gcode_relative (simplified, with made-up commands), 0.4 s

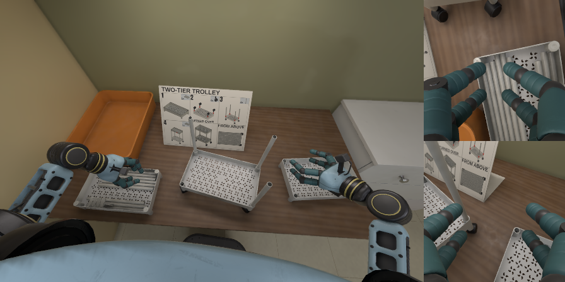R 417 -260 244, 71 49 -50, 57 -82 1, 70, tips 19 -43 131, 19 43 131, -19 43 131, -19 -43 131. L 319 322 174, 19 -34 -92, -96 15 -25, 18, tips 19 17 131, 19 -17 131, -19 -17 131, -19 17 131. Base. Head 8 56. Camera 121 10 748, 55 8 -83, 14 -99 0

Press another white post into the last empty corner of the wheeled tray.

T1 G91 G1 X0.0 Y0.0 Z0.0 A0.0 B0.0 C0.0 S69.8
T2 G91 G1 X-11.3 Y53.9 Z-19.2 A11.0 B7.9 C8.8 S18.8
